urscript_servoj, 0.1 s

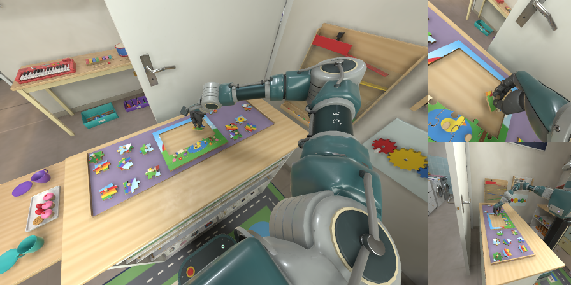R joints 103 61 -118 106 62 -47 55, 575 -236 62, -3 0 -100, 100 8 -3, 3, tips 15 37 125, 24 55 126, 6 56 126, -9 40 61, -21 40 55. Torso joints 622. Base. Camera 117 -45 540, 53 -33 -78, -53 -85 0
servoj([1.7974, 1.0562, -2.0565, 1.8500, 1.0805, -0.8285, 0.9558])
rq_move(247)
set_thumb([0.015, 0.037, 0.125])
set_index([0.024, 0.055, 0.126])
set_middle([0.006, 0.056, 0.126])
set_ring([-0.009, 0.040, 0.061])
set_little([-0.021, 0.040, 0.055])
set_torso([0.622])
set_base([0.000, 0.000, 0.0000])

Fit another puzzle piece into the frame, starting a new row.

servoj([1.7517, 0.9302, -1.9967, 1.9399, 0.9200, -1.1031, 1.4191])
rq_move(255)
set_thumb([0.016, 0.044, 0.123])
set_index([0.023, 0.052, 0.124])
set_middle([0.006, 0.054, 0.125])
set_ring([-0.010, 0.040, 0.062])
set_base([0.000, 0.000, 0.0002])
